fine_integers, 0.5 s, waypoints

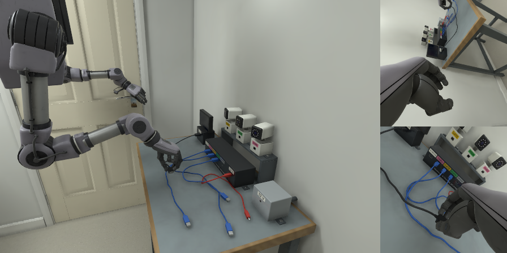R 369 -282 65, 0 -8 -100, 99 -16 1, 14, tips 15 33 124, 22 61 125, 5 61 126, -12 43 56, -28 40 51. L 488 424 152, 58 0 -81, -19 97 -13, 29, tips 15 -25 124, 22 -69 125, 5 -69 125, -11 -40 66, -27 -38 59. Base. Camera 98 -920 514, 46 81 -37, 87 -49 0
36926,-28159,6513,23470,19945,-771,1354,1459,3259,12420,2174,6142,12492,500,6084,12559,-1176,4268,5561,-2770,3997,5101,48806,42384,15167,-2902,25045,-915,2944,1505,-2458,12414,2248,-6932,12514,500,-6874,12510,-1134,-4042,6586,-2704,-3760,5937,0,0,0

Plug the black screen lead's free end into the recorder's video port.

43259,-23416,6457,16493,25800,-122,0,1977,7106,10465,2073,4243,11720,500,4083,11550,-1166,4274,5549,-2750,4006,5091,48795,42397,15166,-2900,25050,-913,2932,1531,-2513,12439,2258,-6935,12513,500,-6853,12540,-1154,-4058,6527,-2733,-3772,5919,2,-5,0
